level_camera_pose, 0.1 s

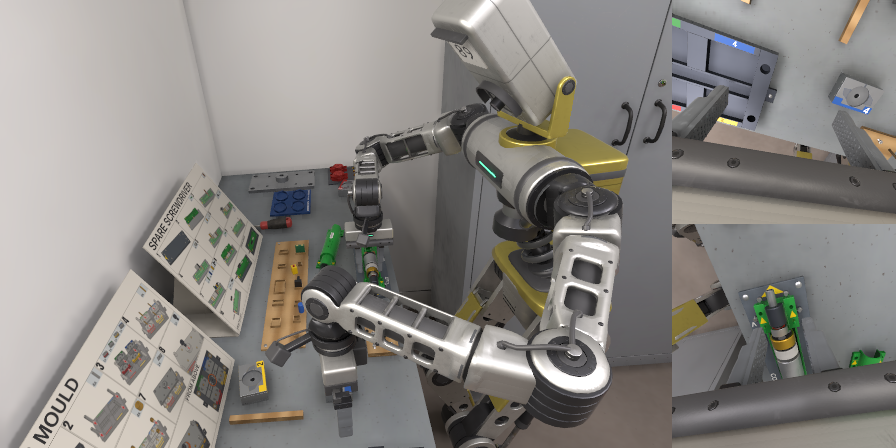R 39 683 904, 0 100 0, -100 0 -3, 38. L -35 606 468, 0 100 0, -14 0 99, 110. Base. Camera 758, -4 52 85, 100 7 0
R510671476500600500400500497038 L491651367500600500486500599110 B500500500

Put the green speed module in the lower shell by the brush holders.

R502669483501600500400501497038
